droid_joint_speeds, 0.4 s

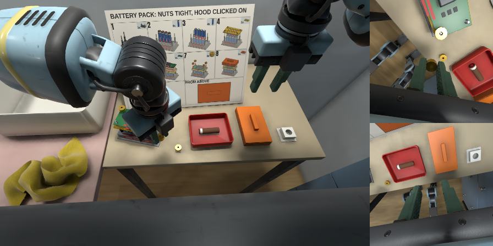R joints 119 45 -76 115 -82 103 70, 446 -193 1020, 1 1 -100, 0 -100 -1, 35. L joints 124 23 -100 118 -88 80 134, 391 49 915, 1 0 -100, 65 -76 1, 19. Torso joints 406. Base. Head -3 58. Camera 183 -4 1297, 53 -3 -84, -5 -100 0

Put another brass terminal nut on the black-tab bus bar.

[0.00, 0.00, 0.00, 0.01, 0.00, 0.00, 0.00, 0.68, 0.01, 0.00, 0.01, -0.58, 0.11, 0.05, 0.88, 0.90, 0.001, 0.000, 0.000, 0.000, 0.00, 0.00]
